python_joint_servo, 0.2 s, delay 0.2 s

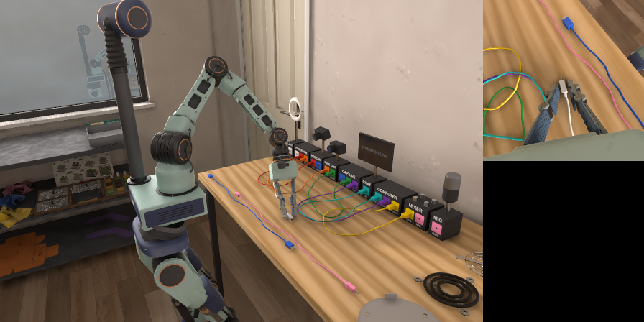R joints -41 51 -52 122 18 32 88, 396 -153 24, -14 -48 -87, -96 27 0, 23. Torso joints 387. Base. Camera -215 -1141 685, 37 85 -36, 90 -42 -6
arm.servo_j([-0.709, 0.884, -0.916, 2.121, 0.306, 0.551, 1.540])
arm.gripper.move(0.023)
torso.move(0.387)
base.move(0.000, 0.000, 0.000)

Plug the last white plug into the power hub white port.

arm.servo_j([-0.710, 0.886, -0.914, 2.124, 0.307, 0.544, 1.540])
arm.gripper.move(0.013)
